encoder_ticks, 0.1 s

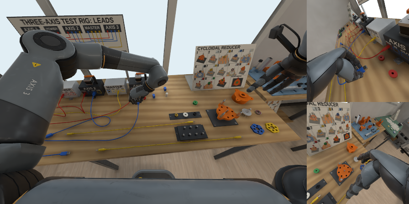R joints 65 124 -54 117 -84 84 -98, 420 -401 285, -1 25 -97, 41 -88 -23, 96, tips 17 -13 122, 29 106 123, 6 107 125, -18 107 121. L joints 100 33 -106 80 -87 100 -22, 512 97 82, 1 6 -100, 10 -99 -6, 10, tips 17 -33 124, 25 -59 124, 6 -59 124, -14 -43 56. Torso joints 650. Base. Camera 127 1 558, 62 0 -78, 1 -100 0
2783,3464,1432,3380,1093,3001,938,96,17,-13,122,29,106,123,6,107,125,-18,107,121,3181,2423,841,2960,1061,3191,1795,10,17,-33,124,25,-59,124,6,-59,124,-14,-43,56,650,0,0,2048

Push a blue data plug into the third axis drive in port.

2783,3466,1431,3380,1094,3000,937,96,17,-13,122,29,106,124,6,107,125,-18,107,121,3162,2415,835,2919,1064,3188,1804,0,20,-64,111,24,-45,119,6,-45,117,-13,-43,56,650,0,0,2048
